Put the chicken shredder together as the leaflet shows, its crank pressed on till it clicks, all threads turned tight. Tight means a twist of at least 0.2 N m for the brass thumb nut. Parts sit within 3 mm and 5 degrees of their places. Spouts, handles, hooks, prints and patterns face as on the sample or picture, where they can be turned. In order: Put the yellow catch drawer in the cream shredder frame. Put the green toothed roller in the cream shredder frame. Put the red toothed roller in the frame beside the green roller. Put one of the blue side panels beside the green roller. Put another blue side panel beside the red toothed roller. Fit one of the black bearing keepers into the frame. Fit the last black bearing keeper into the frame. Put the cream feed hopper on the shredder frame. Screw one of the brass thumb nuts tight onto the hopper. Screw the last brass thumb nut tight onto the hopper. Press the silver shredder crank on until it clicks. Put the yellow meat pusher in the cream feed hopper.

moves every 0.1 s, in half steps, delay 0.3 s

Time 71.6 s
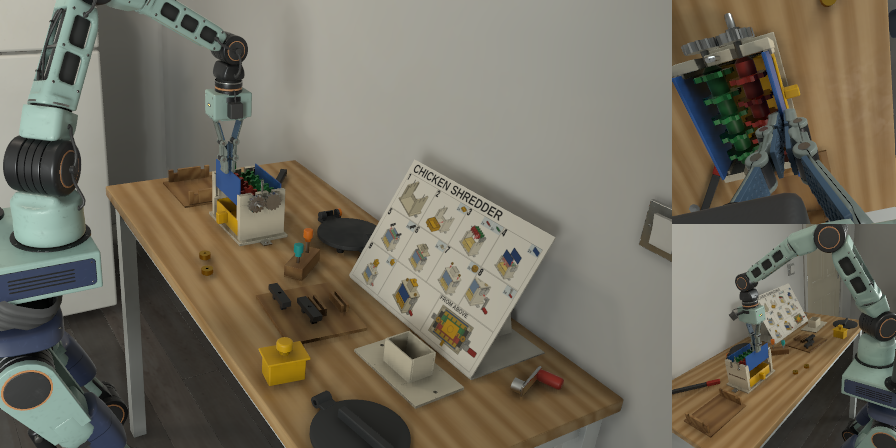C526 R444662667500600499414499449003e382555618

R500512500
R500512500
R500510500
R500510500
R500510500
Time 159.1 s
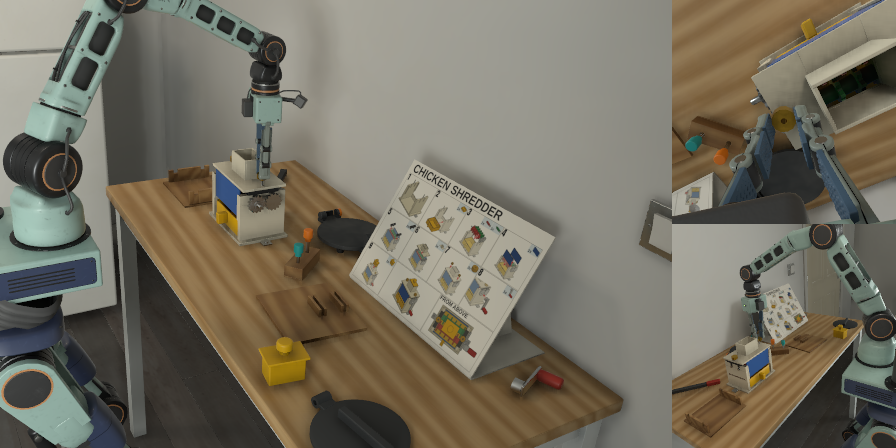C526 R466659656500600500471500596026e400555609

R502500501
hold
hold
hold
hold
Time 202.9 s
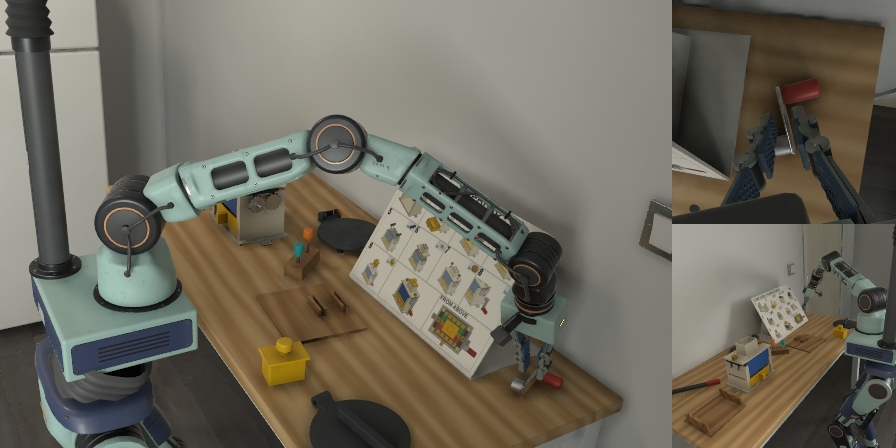C526 R601693522524591533581500441020e507596525

hold
hold
R500500500500500500480
hold
hold
hold
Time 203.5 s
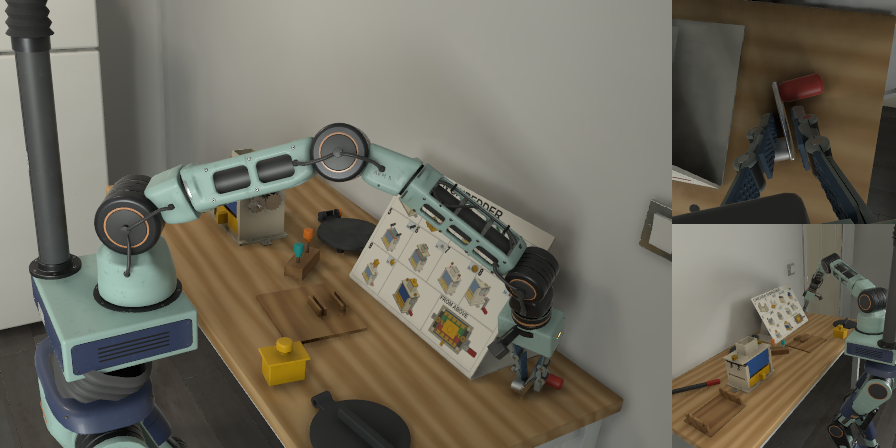C526 R601698522524591533581500441020e508599524

hold
hold
hold
hold
R500484500
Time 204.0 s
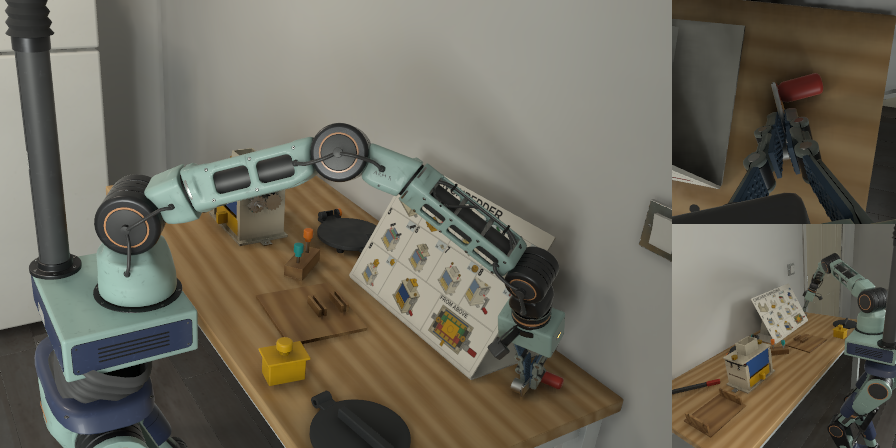C526 R601698522524591533581500441005e508599524

R500464500
R498432499
R494408495
R472402484499502502500
R446416469498504503500e457426510
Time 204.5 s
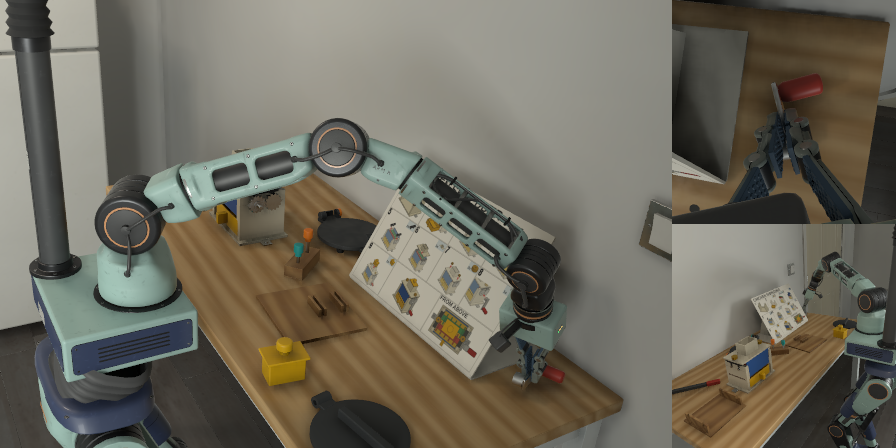C526 R601693522524591533581500441005e507598524

R421442452498506503500
R401464442496506505500
R388478453492508507500
R384480477491508508500
R387480520493508510500
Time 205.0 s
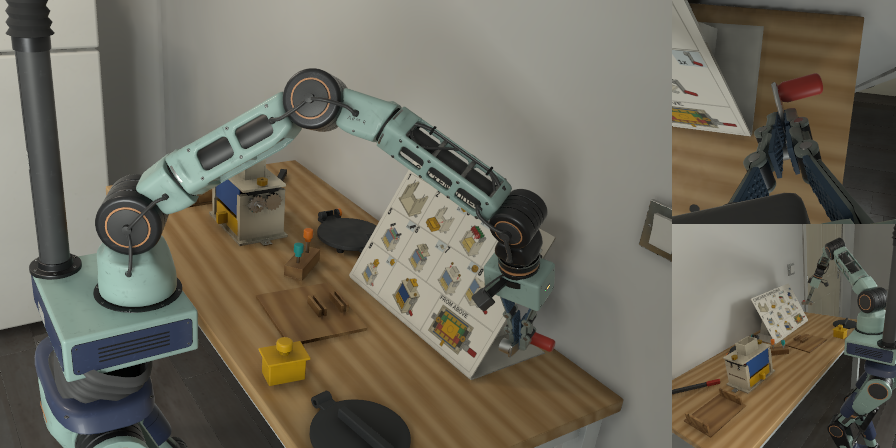C526 R587673514524592530579500438005e497580526

R399480557494508508500
R415482586494508508500e423448552
R425482602496506509500
R432484606496506509500
R433484605495506506500
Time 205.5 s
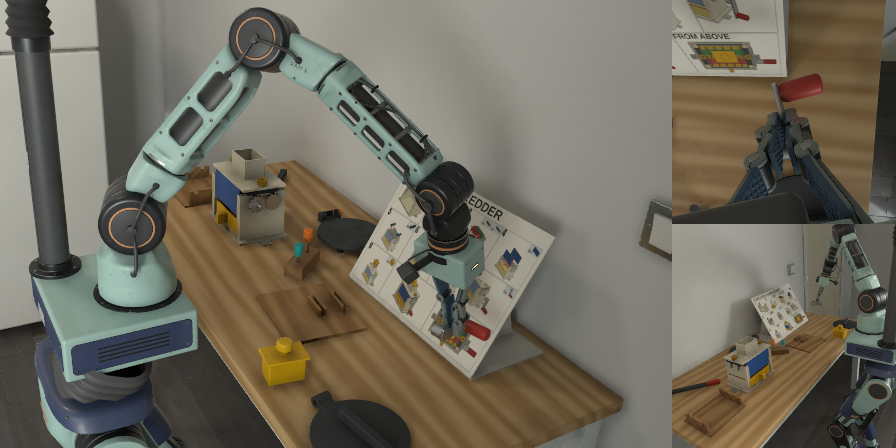C526 R558667517521595522573500432005e476559531

R433484605495506506500
R433482605497506508500
R433484608497506508500
R432484606498508506500
R430484605498508506500
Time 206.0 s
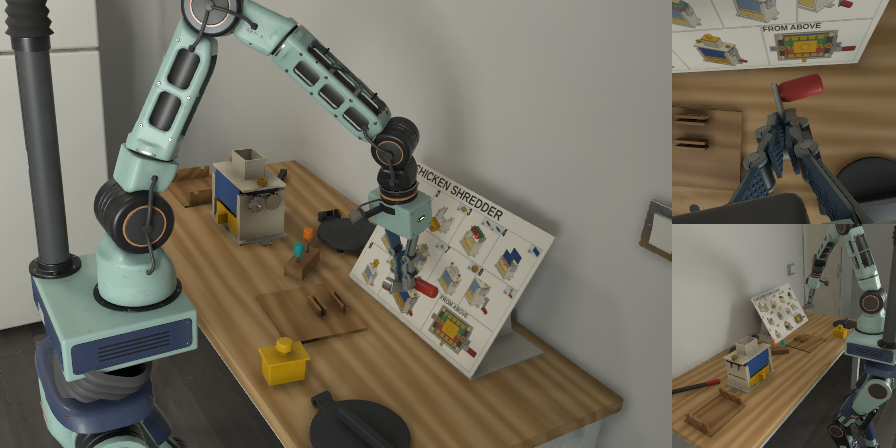C526 R540663545517597516569500428005e456549540

R430482605497506508500
R433482605495506506500
R433484605495508506500
R432484606497508508500
R432484606498508506500
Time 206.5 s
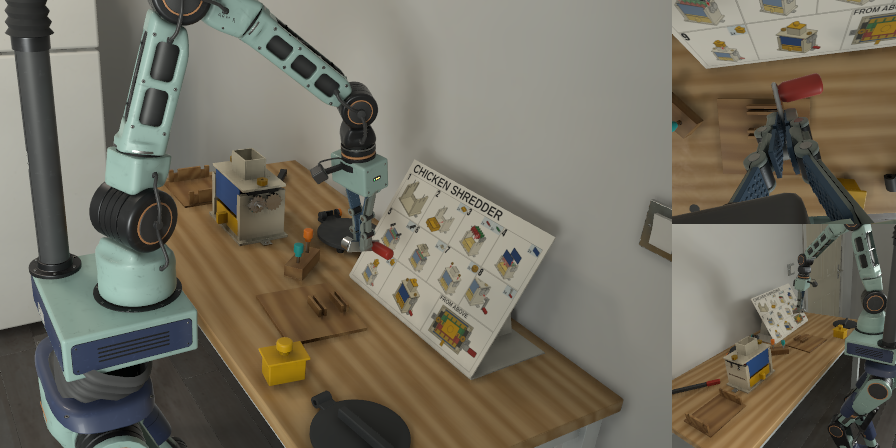C526 R521658573512599511564501423005e441545541

R431484604498506506500
R431484604497506508500e487508540
R433484605497508508500e487512548
R432484606496508505500
R434482603496506505500
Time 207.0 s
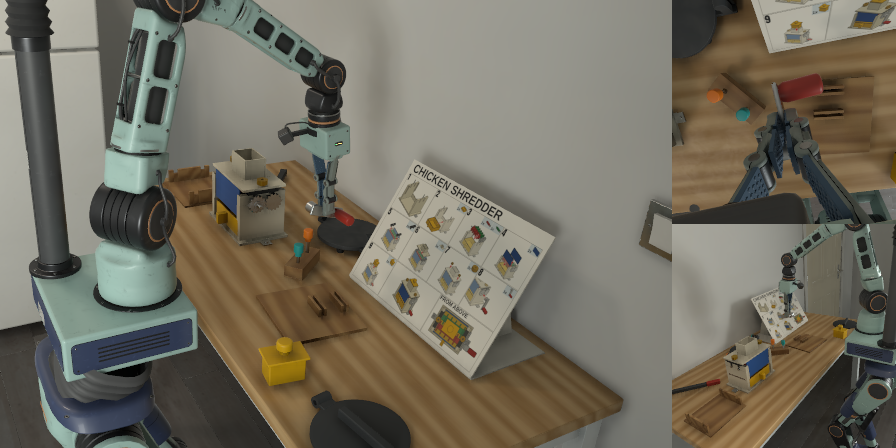C526 R502654602507600506559501419005e436545546

R433484605498506506500
R437498596498506506500
R444518583496506505500
R462552557
R479584534500502503500
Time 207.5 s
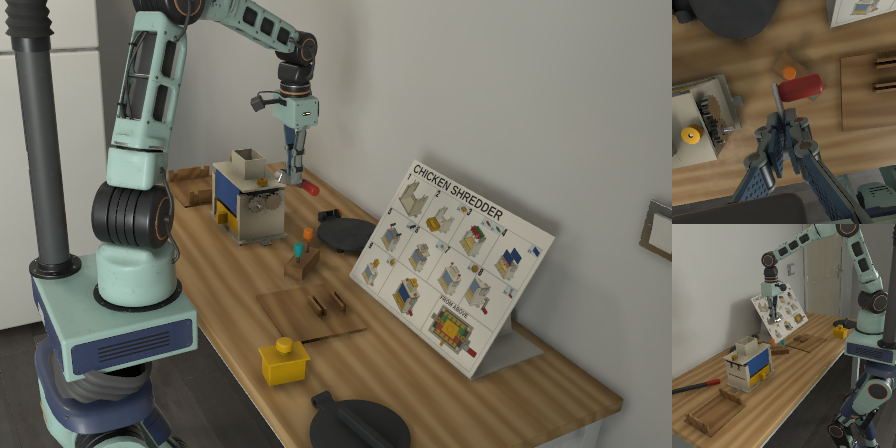C526 R483650630502600502553500415005e434550561

R493600512
R500600500e504526538
R502574497
R501544498
R500518497
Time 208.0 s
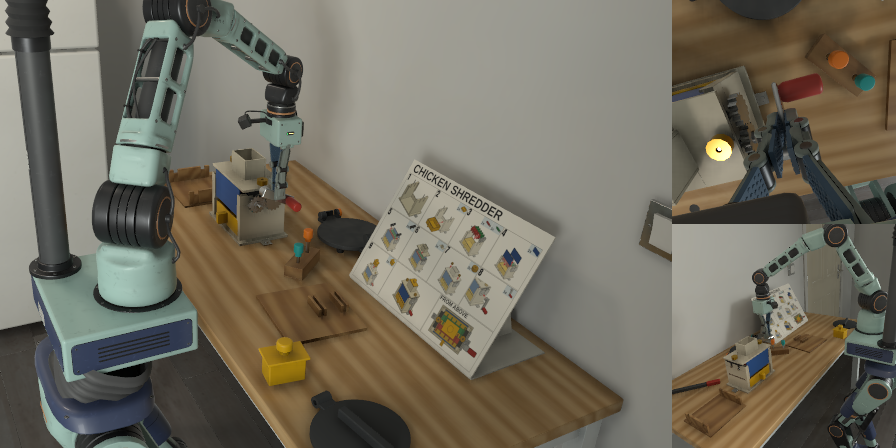C526 R476669642499600500551500414005e434558575

R501506498
hold
R500498500
hold
hold
R499500502
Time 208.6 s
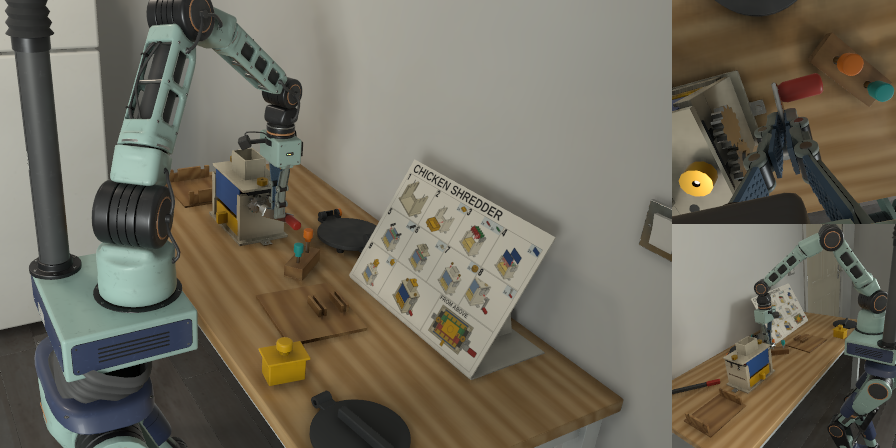C526 R476678641500600500551500414005e435561580

R496500505
R495500506
R494500508
R493500510
R493500510
R496500509
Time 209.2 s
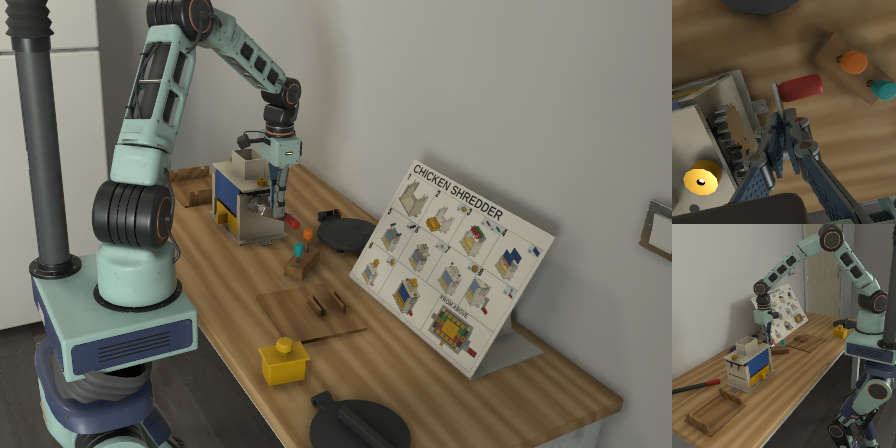C526 R475678642500600500551500414005e434561580

R496500509
R494498511
R493498510
R494498511
R494498511502500501500
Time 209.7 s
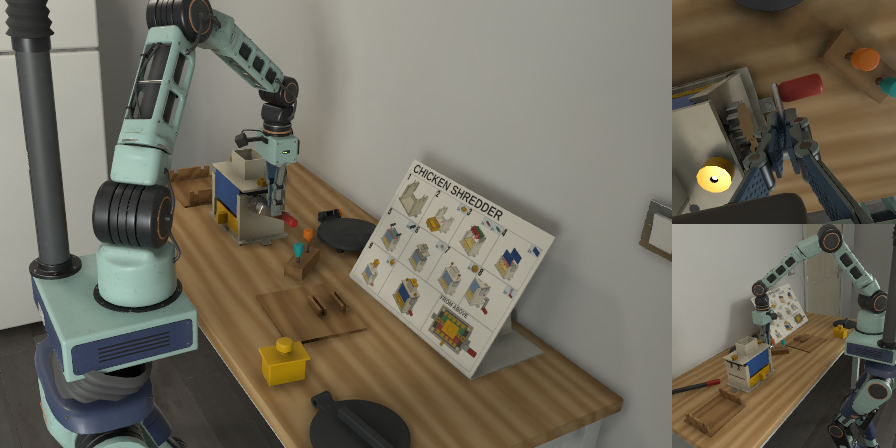C526 R474678645500600500551500414005e434562581

R496498509
R494498508
R493498510
R492498514
R492498514
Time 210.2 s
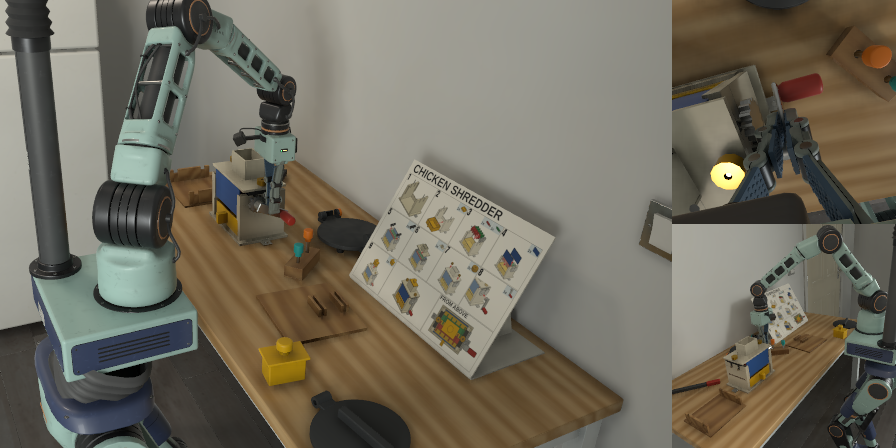C526 R473678647499600500551501414005e434563582

R490498513
hold
R499500502500500500500
R497498500502500501500
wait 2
R498498503
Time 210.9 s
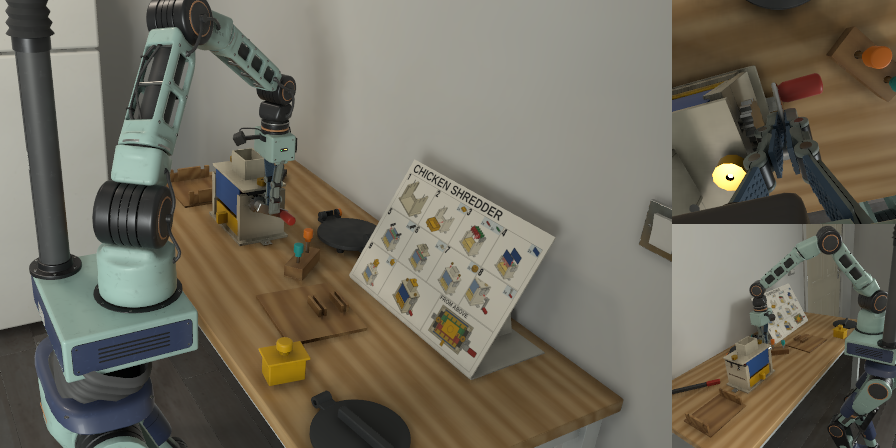C526 R473678647500600499551499414005e433564583

hold
hold
R498498499503500500500
R501498496
R502498494
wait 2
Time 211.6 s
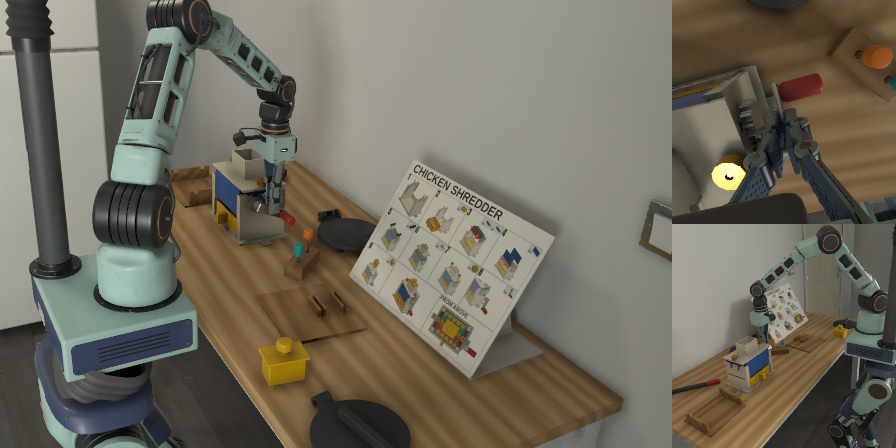C526 R472678647500600500551500414005e433563583

R501498498499500502510
R501498498500500500508
R501498498500500500500
hold
R500500500
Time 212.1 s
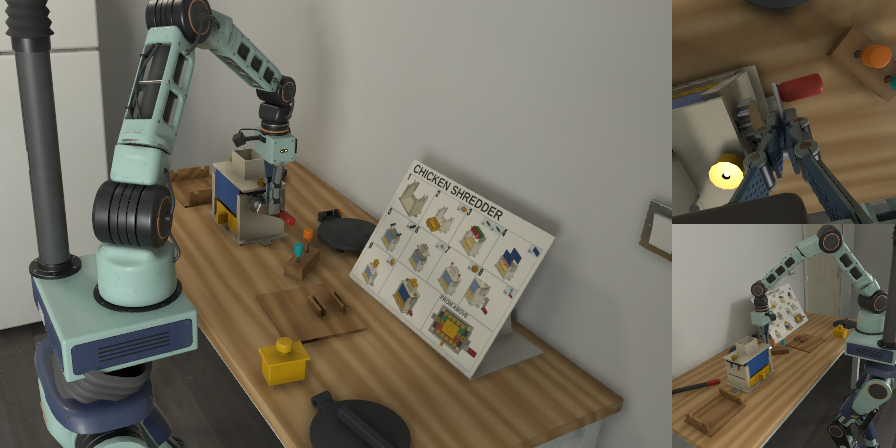C526 R473678647499600501551501414005e434563582

R500490500
R500472500
R498442499
R498416499
R500400500
